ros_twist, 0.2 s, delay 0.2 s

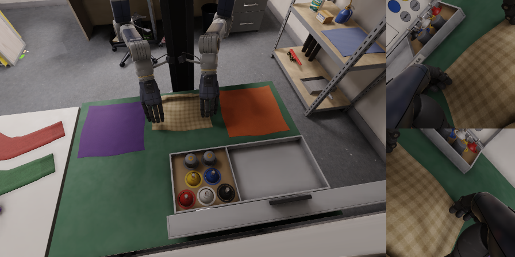R 408 -140 24, 2 -2 -100, 99 14 2, 83, tips 15 -2 125, 21 95 125, 4 96 125, -13 97 122, -28 97 106. L 411 53 25, 2 2 -100, -99 17 -2, 82, tips 15 2 124, 21 -96 125, 4 -96 125, -12 -97 121, -28 -96 107. Base. Camera 904 -60 638, -53 7 -84, 14 99 -1

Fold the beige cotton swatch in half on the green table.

right_twist: {linear: {x: 0.000, y: -0.002, z: -0.003}, angular: {x: 0.00, y: -0.02, z: -0.02}}
right_gripper: {position: 0.083}
right_thumb: {thumb_x: 0.000, thumb_y: 0.000, thumb_z: 0.000}
right_index: {index_x: 0.000, index_y: 0.000, index_z: 0.000}
right_middle: {middle_x: 0.000, middle_y: 0.000, middle_z: 0.000}
right_ring: {ring_x: 0.000, ring_y: 0.000, ring_z: 0.000}
right_little: {little_x: 0.000, little_y: 0.000, little_z: 0.000}
left_twist: {linear: {x: 0.000, y: 0.000, z: -0.002}, angular: {x: 0.00, y: 0.00, z: 0.00}}
left_gripper: {position: 0.083}
left_thumb: {thumb_x: 0.000, thumb_y: 0.000, thumb_z: 0.000}
left_index: {index_x: 0.000, index_y: 0.000, index_z: 0.000}
left_middle: {middle_x: 0.000, middle_y: 0.000, middle_z: 0.000}
left_ring: {ring_x: 0.000, ring_y: 0.000, ring_z: 0.000}
left_little: {little_x: 0.000, little_y: 0.000, little_z: 0.000}
cmd_vel: {linear: {x: 0.000, y: 0.000}, angular: {z: 0.00}}
